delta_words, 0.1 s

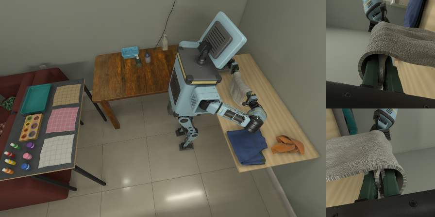R 683 1184 947, -15 -3 99, -5 -100 -4, 10. L 653 1188 1137, 15 -3 -99, 5 100 -2, 9. Base. Camera 2207, -3 83 55, 100 4 0

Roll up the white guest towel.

R right 4 up 1 tipnear 1 tipleft 4 close 4 L right 3 tipnear 1 tipleft 5 close 4
